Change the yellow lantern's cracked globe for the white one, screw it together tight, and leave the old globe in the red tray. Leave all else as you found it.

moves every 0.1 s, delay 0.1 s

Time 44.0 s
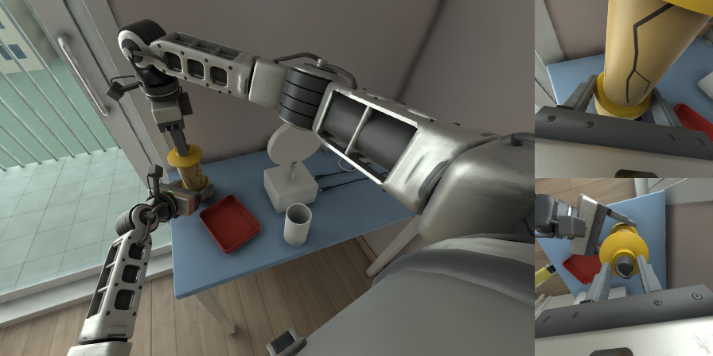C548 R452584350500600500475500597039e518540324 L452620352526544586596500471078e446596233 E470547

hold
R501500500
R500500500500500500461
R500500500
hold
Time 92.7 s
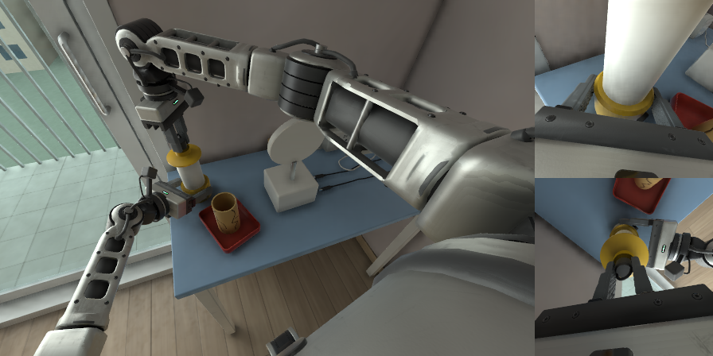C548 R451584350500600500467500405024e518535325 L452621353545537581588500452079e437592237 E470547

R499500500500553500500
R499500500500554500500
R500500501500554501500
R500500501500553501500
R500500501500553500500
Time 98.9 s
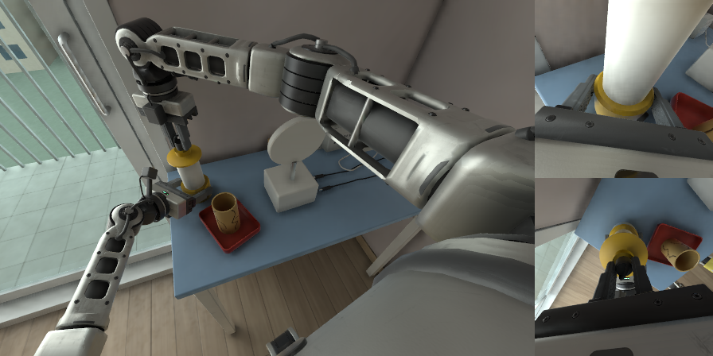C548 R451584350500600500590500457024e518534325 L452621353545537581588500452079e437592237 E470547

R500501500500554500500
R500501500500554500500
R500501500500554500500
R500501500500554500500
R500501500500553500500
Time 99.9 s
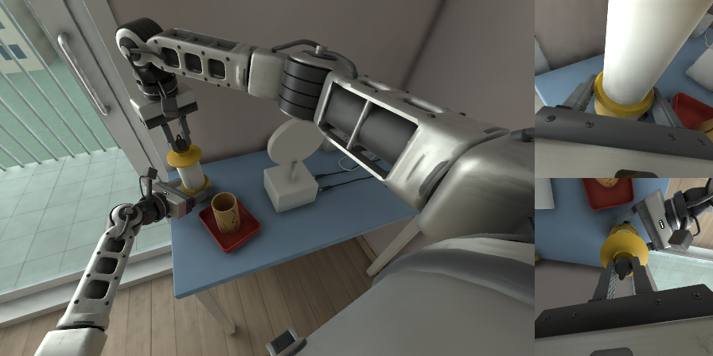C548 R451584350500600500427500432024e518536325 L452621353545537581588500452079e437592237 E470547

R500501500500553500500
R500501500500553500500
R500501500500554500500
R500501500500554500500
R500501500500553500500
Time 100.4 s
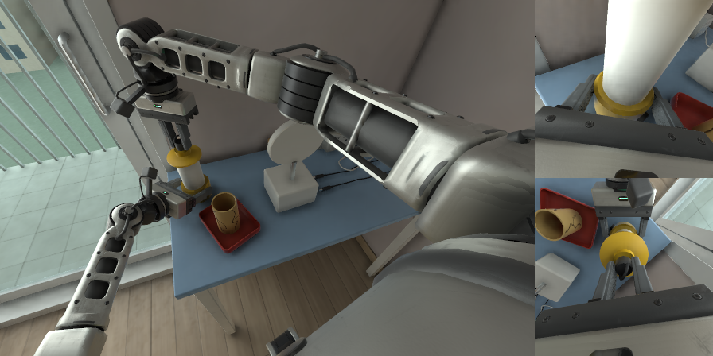C548 R451584350500600500407500537024e518537325 L452621353545537581588500452079e437592237 E470547

R500501500500553500500e498506499
R500501500500554500500
R500501500500554500500
R500501500500550500515
R500501500500531500500
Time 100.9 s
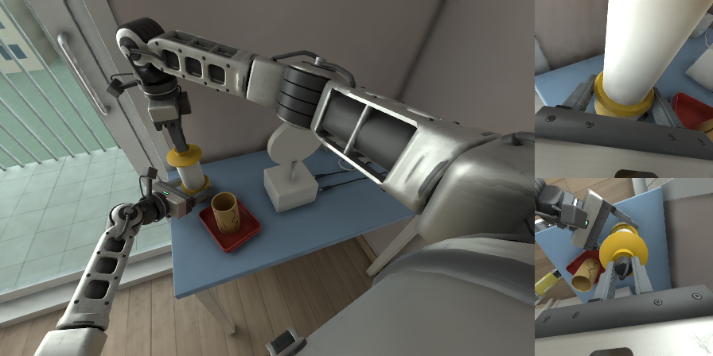C548 R451584350500600500473500596024e518539324 L452621353545537581588500452079e437592237 E470547

hold
hold
hold
R500499500500500500500
R500499500500496500500
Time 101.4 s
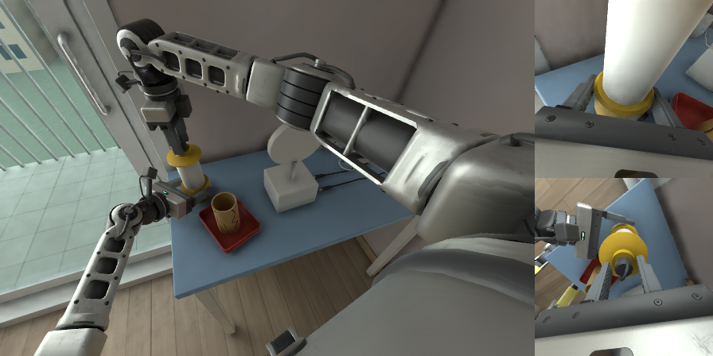C548 R451584350500600500500500600039e518540324 L452621353545537581588500452079e437592237 E470547

R500499500500477500500
R500500500500457500500
R500500500500448500500
R500500500500447500500
R500500500500447500500
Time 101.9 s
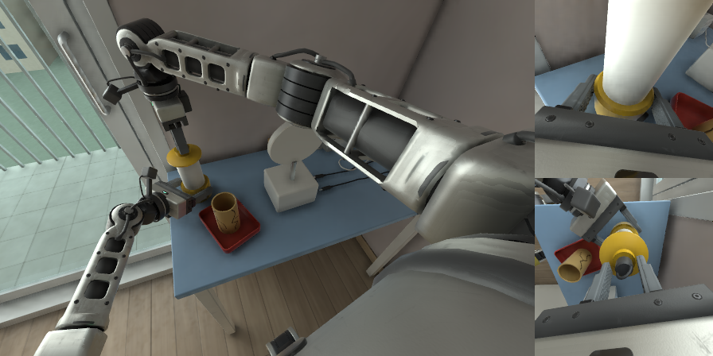C548 R451584350500600500448500586039e518538324 L452621353545537581588500452079e437592237 E470547

R500500500500446500500
R500499500500446500500
R500499500500447500500
R500500500500447500500
R500500500500446500500
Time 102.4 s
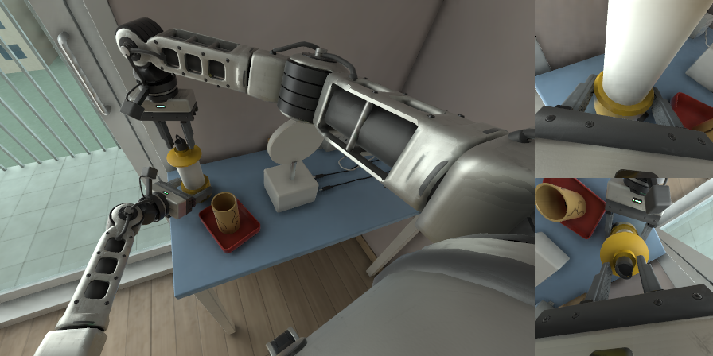C548 R451584350500600500400500491039e518536325 L452621353545537581588500452079e437592237 E470547

R500500500500446500500
R500500500500447500500
R500500500500447500500
R500500500500446500500
R500500500500446500500
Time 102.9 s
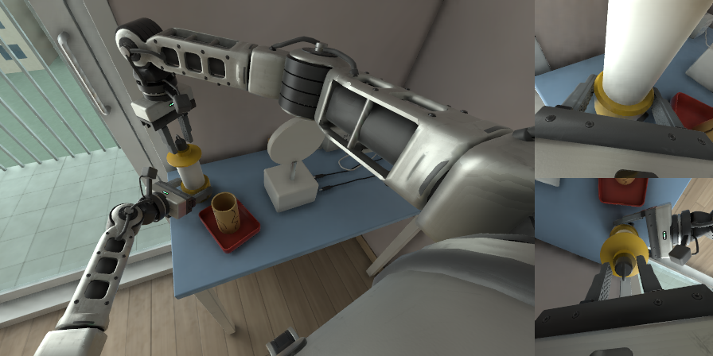C548 R451584350500600500456500410039e518535325 L452621353545537581588500452079e437592237 E470547

R500500500500446500500
R500500500500447500500
R500500500500447500500
R500500500499446500500
R500500500500446500500
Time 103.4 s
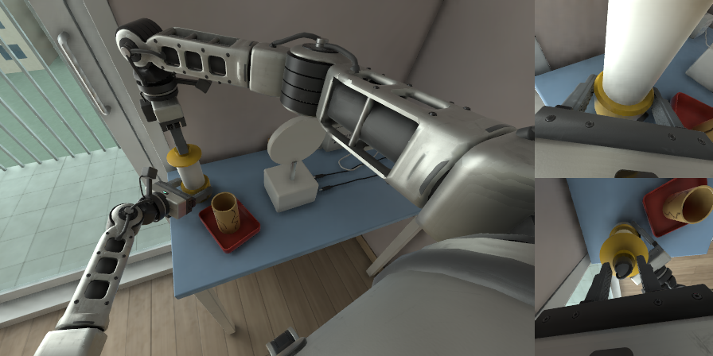C548 R451584350500600500554500416039e519534325 L452621353545537581588500452079e437592237 E470547

R500500500500447500500
R501500500500447500500
R500500500500446500500
R500500500500446500500
R500500500500446500500
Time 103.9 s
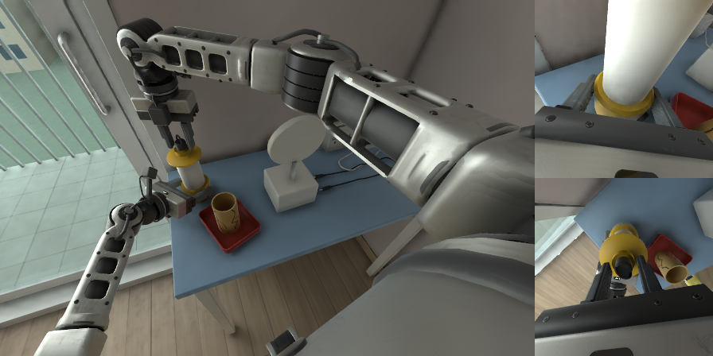C548 R451584350500600500600500503039e519533325 L452621353545537581588500452079e437592237 E470547

R500500500500447500500
R500500500500447499500
R500500500500450500500
R500500500500469500500
R500500500500489500500
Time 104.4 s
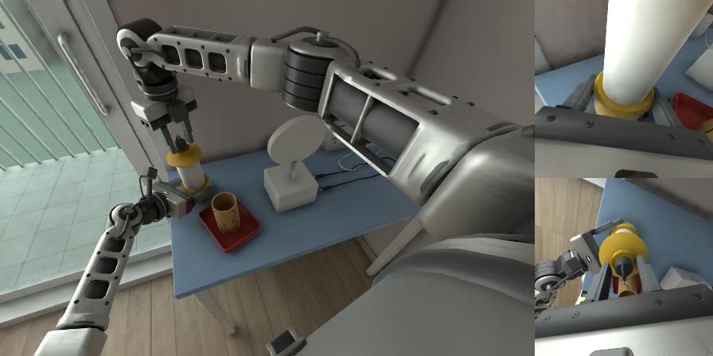C548 R451584350500600500555500583039e519532325 L452621353545537581588500452079e437592237 E470547

hold
R500499500500501500461
hold
R500500500
hold
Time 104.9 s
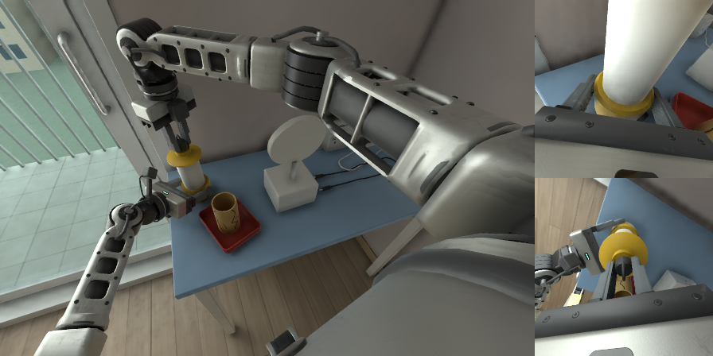C548 R451584350500600500552500585024e519532325 L452621353545537581588500452079e437592237 E470547

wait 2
R500500500500522500500
R500500500500545500500e499504500
R500500500500553500500 Le502501500
R500500500500554500500
R500500500500554500500
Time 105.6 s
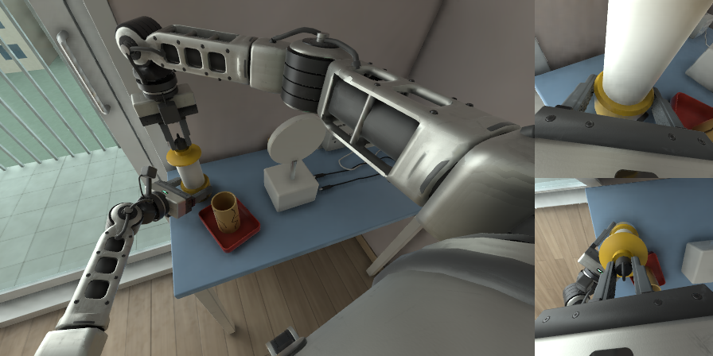C548 R447583348500600500593500537024e514532324 L448619351545537581587500451079e433592235 E470547

R500500500500553500500
R500500500500553500500
R500500500500554500500
R500500500500554500500e501506499
R500500500500554500500
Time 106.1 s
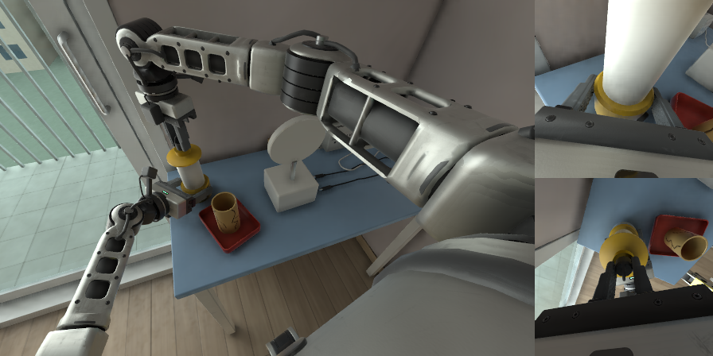C548 R451584350500600500586500448024e519533325 L452620353545537581588500452079e438592237 E470547

R500500500500554500500
R501500500500553500500
R501500500500553500500
R500500500500554500500
R500500500500554500500
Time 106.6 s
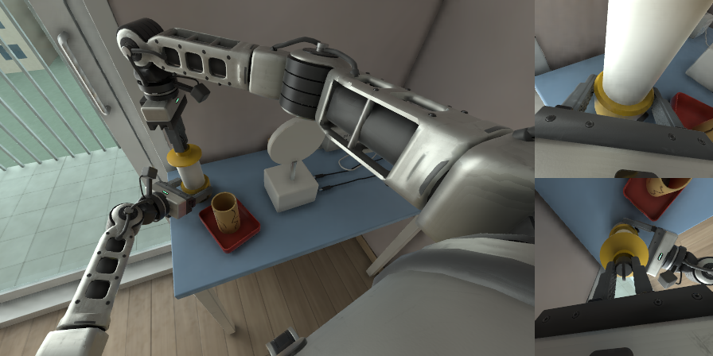C548 R451584350500600500490500401024e519535325 L453620353545537581588500452079e438592237 E470547

R500500500500554500500
R500500500500553500500
R500500500500553500500
R500500500500554500500
R500500500500554500500
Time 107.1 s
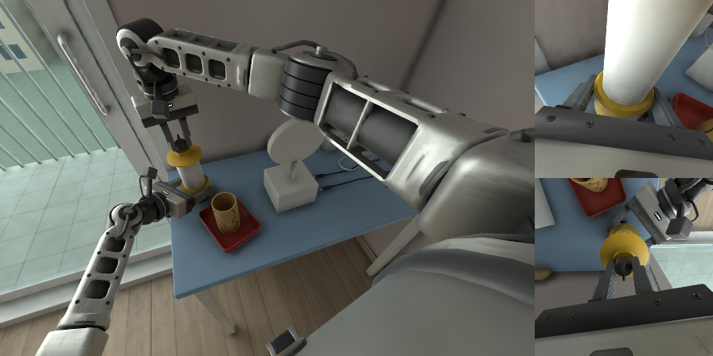C548 R451584350500600500410500457024e518536325 L452620353545537581588500452079e438592237 E470547

R500500500500554500500
R500500500500554500500
R500500500500553500500
R500500500500553500500
R500500500500554500500
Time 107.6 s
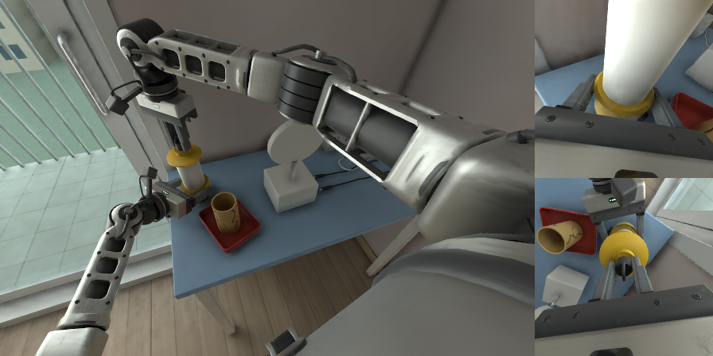C548 R451584350500600500416500555024e518537325 L452620353545537581587500452079e438592237 E470547

R500500500500554500500
R500500500500553500500e498508498
R500500500500550500515
R500500500500531500500
R500500500500511500500
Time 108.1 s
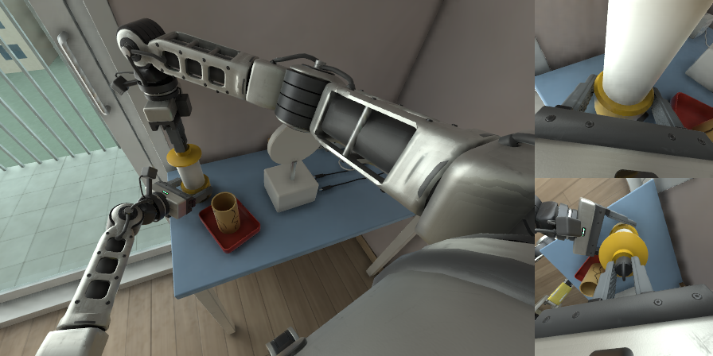C548 R451584350500600500497500600024e518540324 L452620353545537581588500452079e438592237 E470547

hold
hold
hold
R500500500500496500500
R500500500500477500500
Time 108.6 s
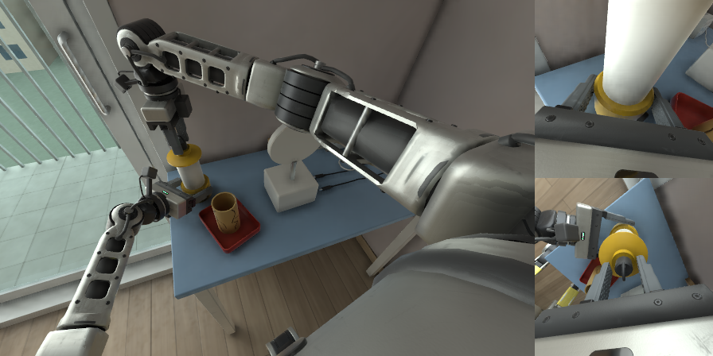C548 R451584350500600500500500600039e518540324 L452620353545537581588500452079e438592237 E470547

R500500500500457500500
R500500500500448500500
R500500500500446500500
R500500500500446500500
R500500500500447500500
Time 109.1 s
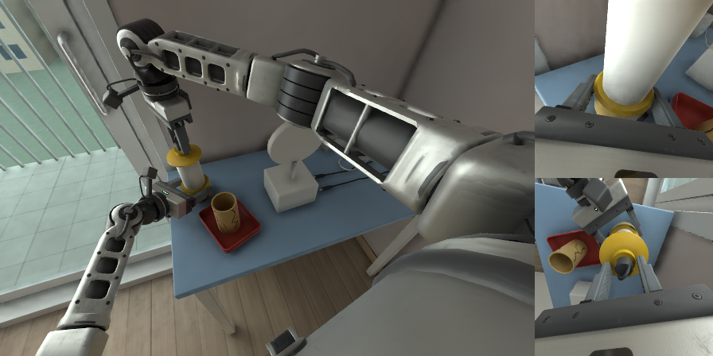C548 R451584350500600500432500573039e518538324 L452620353545537581588500452079e438592237 E470547

R500500500500447500500
R500500500500446500500
R500500500500446500500
R500500500500447500500
R500500500500447500500
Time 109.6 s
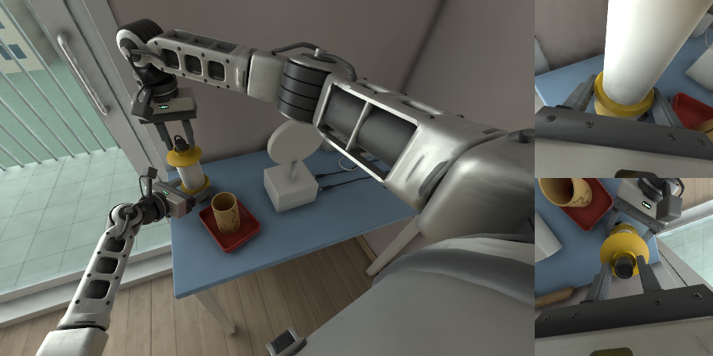C548 R451584350500600500402500480039e518536325 L452620353545537581588500452079e438592237 E470547

R500500500500446500500
R500499500500446501500
R500499500500447501500
R500500500500447500500
R500500499500446500500
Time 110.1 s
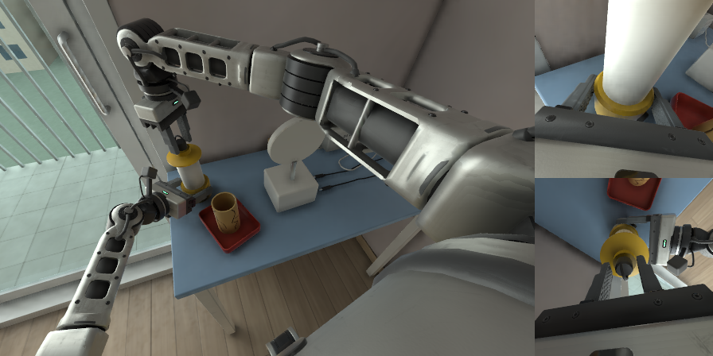C548 R451584350500600500475500403039e519535325 L452620353545537581588500452079e438592237 E470547

R500500499500446500500
R501500500500447500500
R500500500500447500500
R500500500500446500500
R500500500500446500500
